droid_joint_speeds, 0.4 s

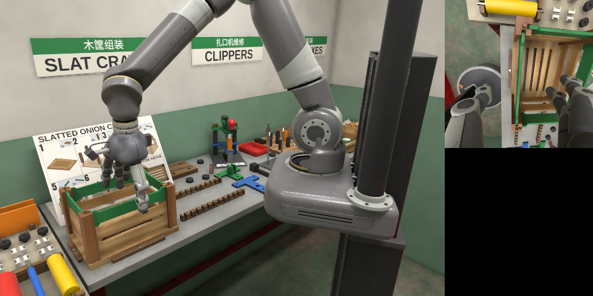R joints 2 22 30 115 -36 53 58, 514 177 177, 8 -6 -100, 86 -50 10, 110, tips 0 -65 183, 30 90 178, 0 68 184, -30 92 177. Torso joints 762. Base. Camera 54 801 570, 29 -89 -34, -95 -31 0

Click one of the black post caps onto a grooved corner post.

[0.00, 0.00, 0.00, 0.00, 0.00, 0.00, 0.00, 0.00, 0.000, -0.014, -0.003, 0.000, 0.027, -0.022, 0.000, 0.012, -0.003, 0.000, 0.027, -0.020, 0.000, 0.000, 0.000, 0.000]
